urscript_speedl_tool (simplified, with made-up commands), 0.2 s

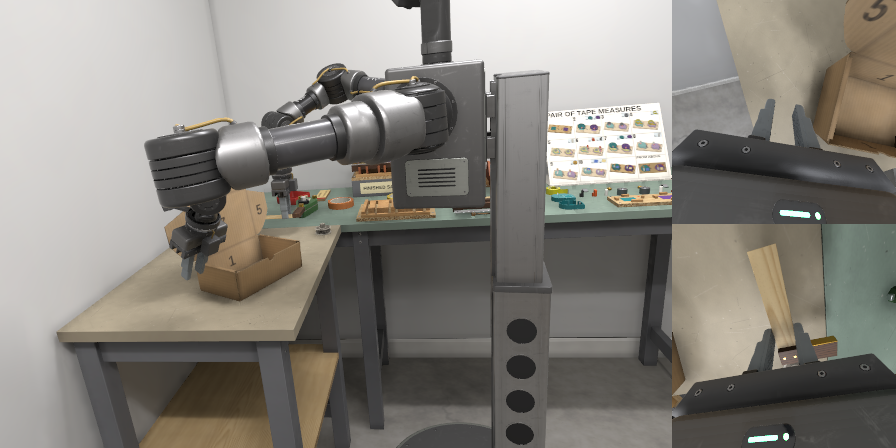R -203 414 1497, -1 100 1, 15 -1 99, 27. L -350 375 965, -39 88 27, 57 0 82, 26. Base. Camera 1365, -3 30 95, 100 10 0

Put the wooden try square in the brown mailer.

right: speedl(in_tool([0.001, -0.002, -0.149, 0.00, 0.00, 0.00]), a=5)
right: rq_move(198)
left: speedl(in_tool([0.000, 0.000, 0.000, 0.00, 0.00, 0.00]), a=5)
left: rq_move(195)
set_base([0.000, 0.000, 0.00])
